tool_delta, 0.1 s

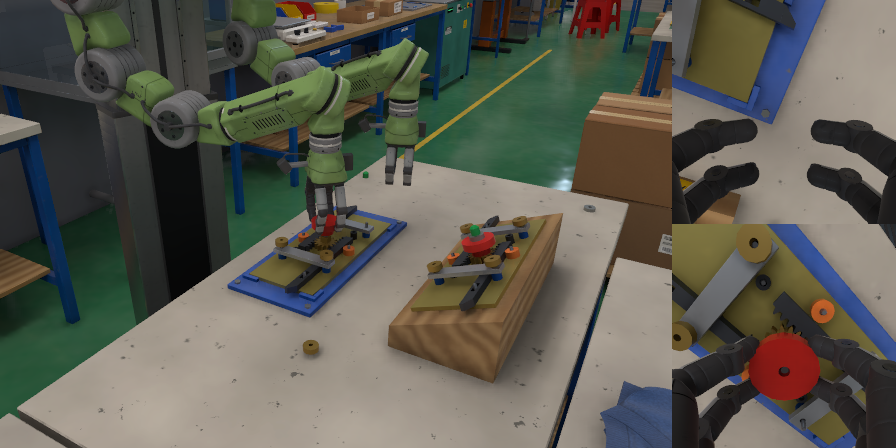R -19 521 1041, -1 100 0, -27 0 96, 36, tips 19 -26 146, 18 26 146, -18 27 146, -18 -26 146. L 139 498 1189, 0 100 0, 15 0 99, 36, tips 19 26 131, 18 -26 130, -18 -26 130, -18 26 131. Base. Camera 598, 0 45 89, 100 0 0

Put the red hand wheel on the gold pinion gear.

R500500504500500500485t500512497i500482495m500482495r500518495 L500500500500500500499t500500500i500500500m500500500r500500500 B500500500
